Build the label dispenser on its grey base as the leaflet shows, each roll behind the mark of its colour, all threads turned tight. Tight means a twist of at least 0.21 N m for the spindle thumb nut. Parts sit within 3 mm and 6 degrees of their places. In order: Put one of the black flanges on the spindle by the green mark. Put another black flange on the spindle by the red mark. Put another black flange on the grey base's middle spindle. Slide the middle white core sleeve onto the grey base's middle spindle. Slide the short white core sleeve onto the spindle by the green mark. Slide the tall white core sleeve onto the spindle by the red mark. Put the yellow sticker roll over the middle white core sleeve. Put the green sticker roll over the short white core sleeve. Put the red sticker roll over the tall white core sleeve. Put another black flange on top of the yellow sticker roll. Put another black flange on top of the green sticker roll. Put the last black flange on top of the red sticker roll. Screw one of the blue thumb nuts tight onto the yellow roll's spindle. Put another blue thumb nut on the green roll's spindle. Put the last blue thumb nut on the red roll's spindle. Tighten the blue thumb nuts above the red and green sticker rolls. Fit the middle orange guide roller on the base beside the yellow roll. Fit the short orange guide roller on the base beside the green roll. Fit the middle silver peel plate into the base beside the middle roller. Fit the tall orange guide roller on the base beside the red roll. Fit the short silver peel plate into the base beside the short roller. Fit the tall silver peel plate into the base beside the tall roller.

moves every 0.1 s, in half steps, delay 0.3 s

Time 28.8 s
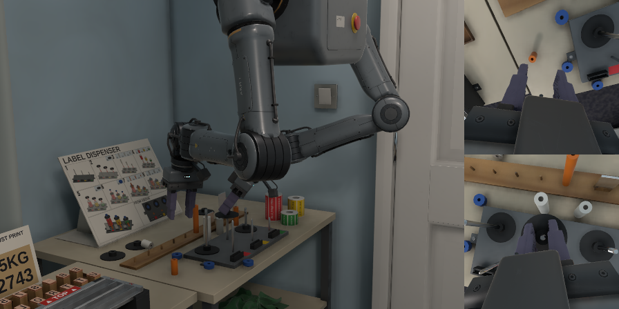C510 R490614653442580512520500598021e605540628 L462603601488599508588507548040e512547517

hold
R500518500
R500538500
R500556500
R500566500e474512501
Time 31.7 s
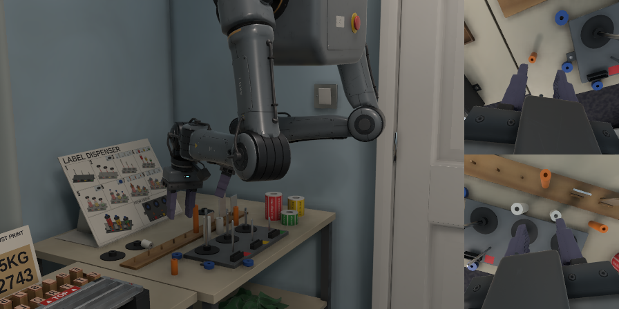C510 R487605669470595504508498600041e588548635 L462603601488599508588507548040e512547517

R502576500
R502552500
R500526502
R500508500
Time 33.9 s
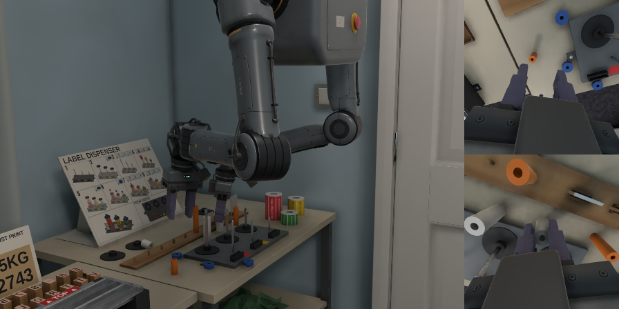C510 R486626674483599501504500600022e577550641 L462603601488599508588507548040e512547517

R516418442500526498500
R515426445500526500500
R513460457498520500500
R510500474498512500500
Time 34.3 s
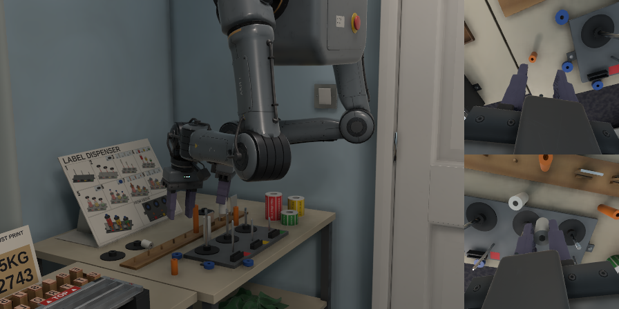C510 R489608662483598504522500598022e587549643 L462603600488599508588507548040e512547517

R503522485
R501526496500502500500
R500516500
R500506500
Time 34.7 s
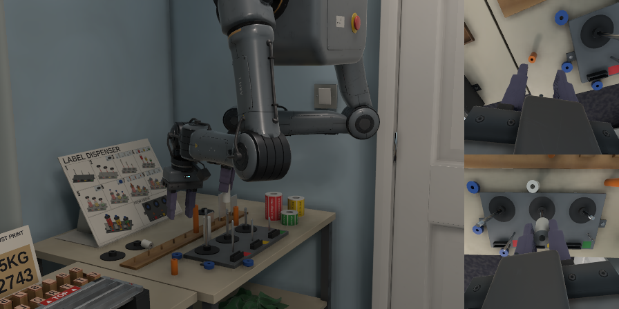C510 R492600653484598506536500593022e591548654 L462603600488599508588507548040e512547517

hold
hold
hold
hold
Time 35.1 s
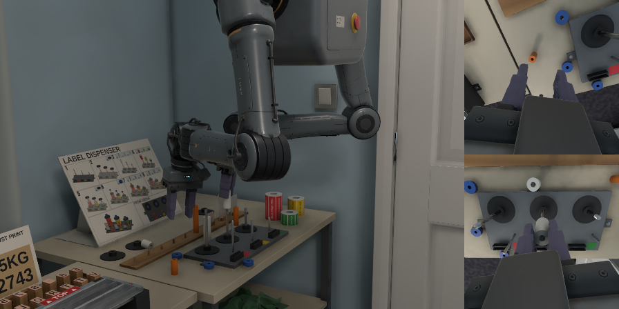C510 R492603652484598506537500593022e591548653 L462603601488599508588507548040e512547517

R500508502
R500518502
R500524500
R502524498
R498516500
R496506503
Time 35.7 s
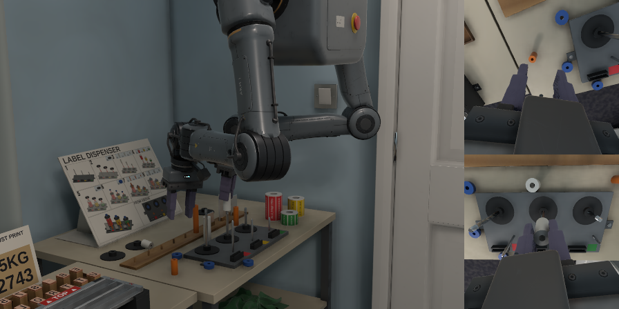C510 R492606653484598506537500593022e591548652 L462603601488599508588507548040e512547517

R498506502
R500510500
hold
hold
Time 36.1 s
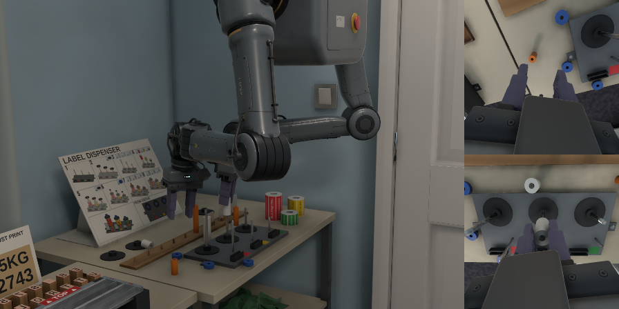C510 R492608653484599506537501593022e590548651 L462603600488599508588507548040e512547517

R500500500
hold
R500502500 L500500498
R500512500 L494500491
R500526500 L487500482
R500544500 L478500465
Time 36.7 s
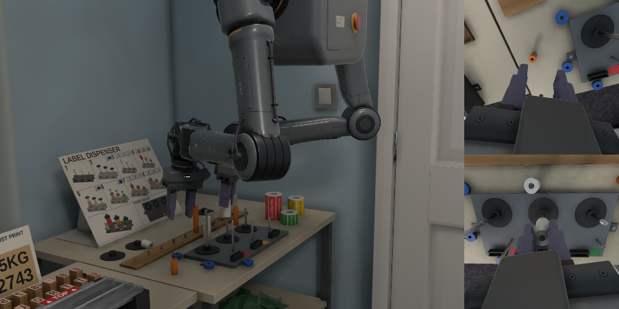C510 R492609653484598506537500593022e591548651 L462603600488599508588507548040e512547517

R500556500 L472500454
R500550500 L477500461
R500534500 L483500475
R500520500 L492500487
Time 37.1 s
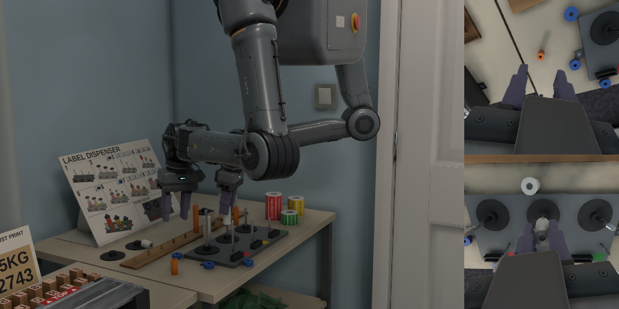C510 R492619653484599506537500593022e589548648 L458603593488599508588507547040e518546517

R500512500500500500513
hold
hold
hold
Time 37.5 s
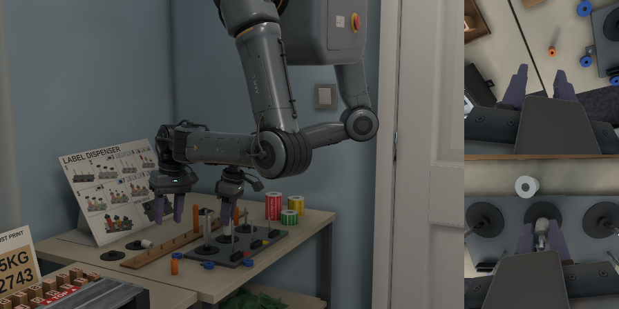C510 R492624653484598506537500593022e588549647 L456603590488599508588507547040e522546518

L500500500
hold
hold
hold
R500498500
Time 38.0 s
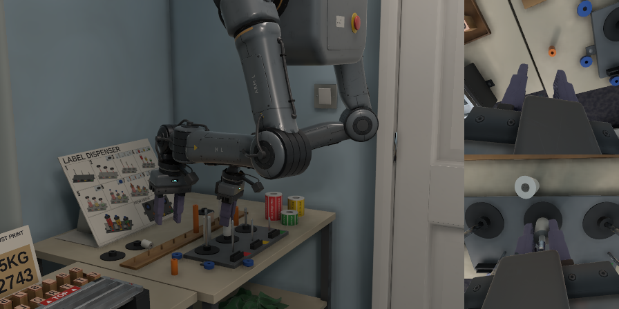C510 R492624653484598506537500593034e588549647 L456603590488599508588507548040e521546518

R500480500
R498460500500498502500
R486446499504484509500 L500500500
R471442495510466521506
R457460496516450532500
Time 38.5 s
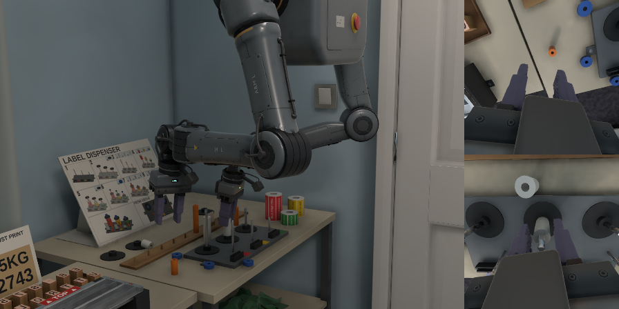C510 R492621653483598506537500593035e589548648 L456603590488599508588507548040e521546518

R448482493521440539500e520490543
R446496491527438540500e509488559
R445502489533438539500e496488568
R444504492538440532500
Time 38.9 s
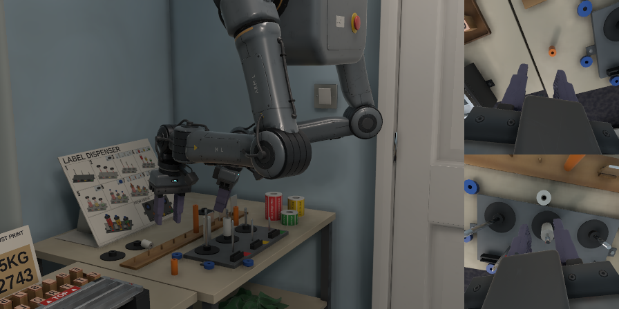C510 R484611652464593507509496600035e594547656 L456603590488599508588507548040e521546518

R444504492543440525500
R444506492547440514500
R448508491552442505500
R448508491553442503500
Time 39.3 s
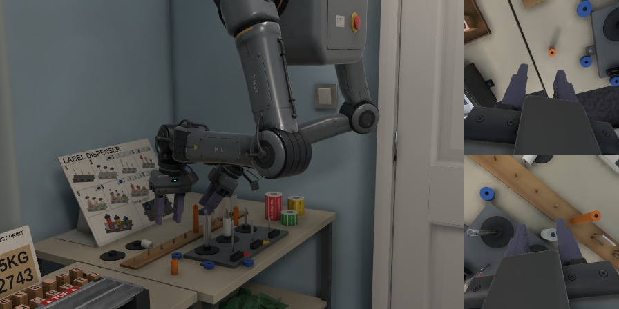C510 R472612649438578507468467589041e589545670 L456603590488599508588507548040e521546517

R448508491553444501500
R448508491555444498500
R447508489554444496500
R448508491558446496500
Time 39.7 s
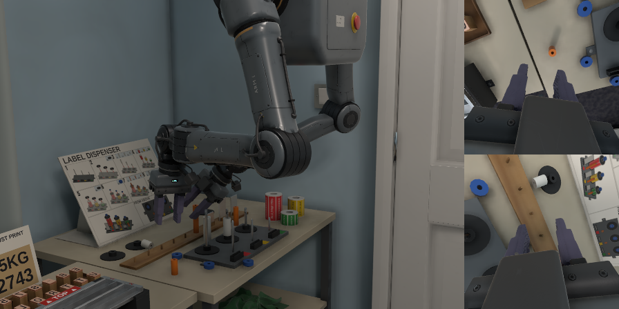C510 R461613648432573507438437547041e575545677 L456603590488599508588507548040e521546517

R448508493560448493500
R450508493565452488500
R453508496570454483500
R455510496573458477500
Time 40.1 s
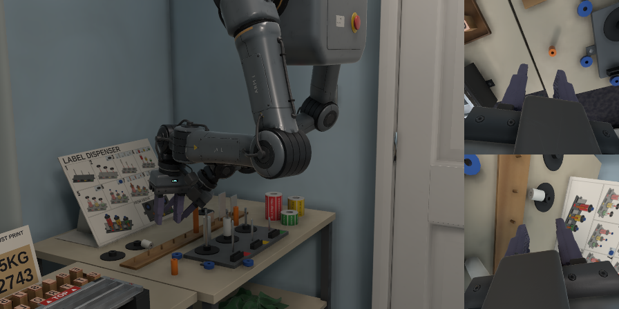C510 R449615645430571509428431489041e559543681 L456603590488599508588507548040e521546517

R455514498573460475500
R457528497566464474500
R465544498558470473500
R479548498535480482500
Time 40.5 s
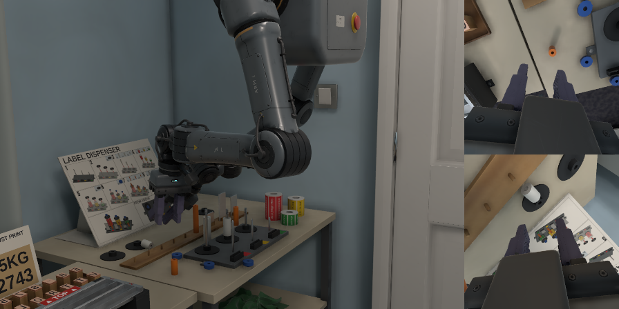C510 R440617645434572522433457440041e543540679 L456603590488599508588507548040e521546517

R492542499515492493500
R503526504
R502508500
hold
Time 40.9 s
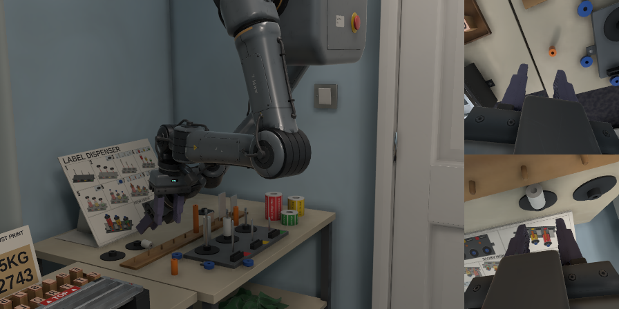C510 R431626644440570538446499416041e525537664 L455603590488599507588507548040e521546517

hold
R502522498497498496500
R504540497497498494460
R503536495
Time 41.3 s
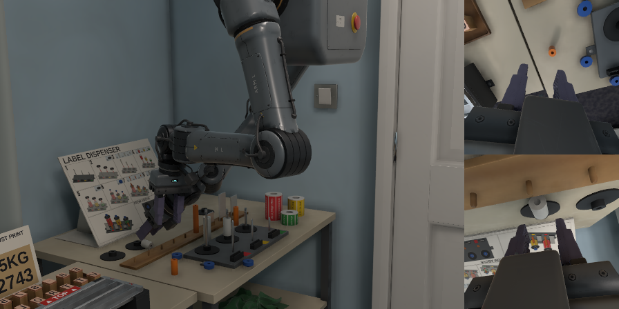C510 R432628644439570539446500416041e525537663 L456603590488599508588507548040e521546518

R501522496
R500510500
hold
hold
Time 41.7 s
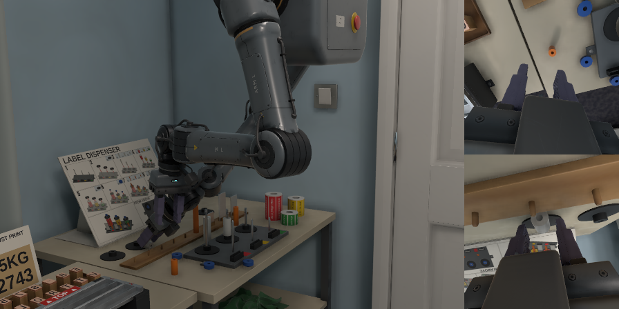C510 R432635644441572537447500415035e524538657 L456603590488599508588507548040e521546517

hold
hold
R500482500
R502460502498500498500
R509440506491506494500
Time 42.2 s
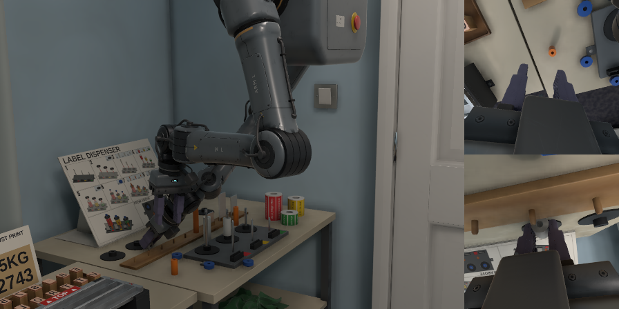C510 R432636644441572537447500415022e524538657 L456603590488599508588507548040e521546518

R521432506480514489500
R538444509466524482500
R551466513457532473500
R556480517456538467500
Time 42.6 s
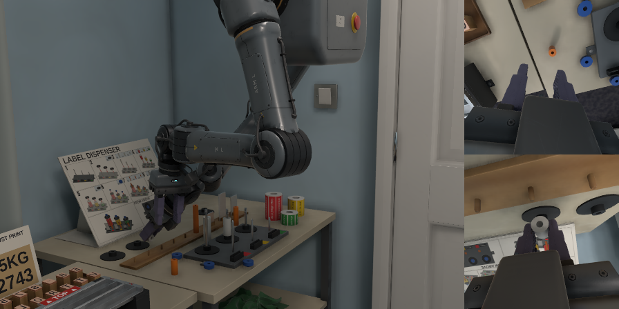C510 R433628644443574536445499416022e527537666 L456603590488599508588507548040e521546518

R556488517459540465500e550534452
R558490518463544466500e536528437
R563488521468550467500
R569488520472554470500
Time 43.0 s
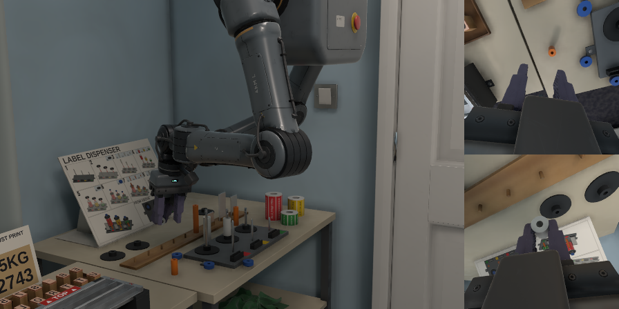C510 R443619647465591522427488433022e541543671 L456603590488599508588507548040e522546518

R571486522480556477500
R568484529489560486500 L500486502
R564484529495560493500 L501470504
R544490519500540498500 L501474504
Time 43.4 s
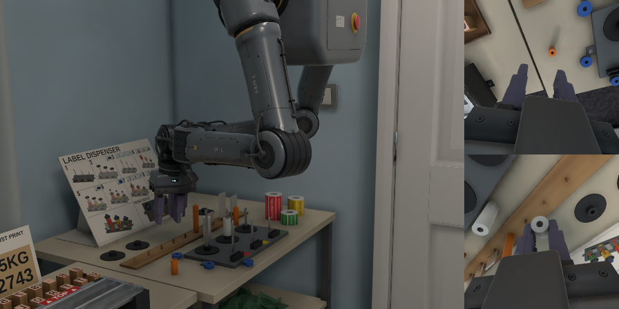C510 R457616651493600504406495466022e549548655 L456603590488599508588507548040e521546518

hold
R498498500500502500500e487498506 L498498500
Re479496508
hold
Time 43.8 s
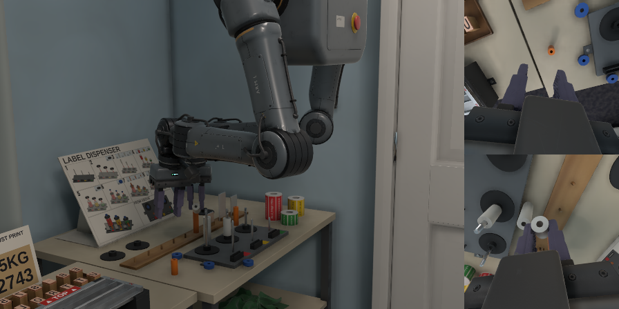C510 R471613657500600500400500506022e559550648 L456598590488599508588507548040e522546519

Re483498507
Re478498512
Re480496512 L498498500500498500500
R518496509500516498500 L508490521500496500500
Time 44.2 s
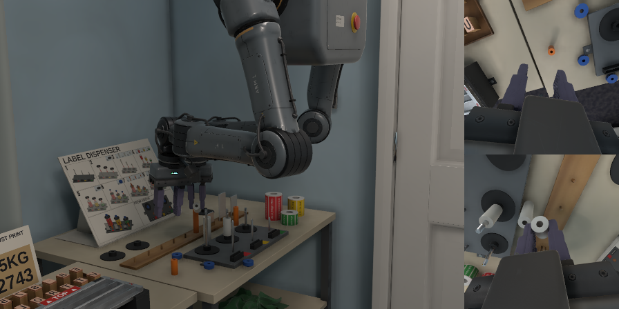C510 R470613657500600500400500506022e557550649 L456598591488599508588507548040e522546519

R546488518500542500500 L517478552502492500500
R564484527500558500500 L523482575502488500500
R567482533500560500500 L530500590504488499500
R562480532499560506500 L527512595504486499500
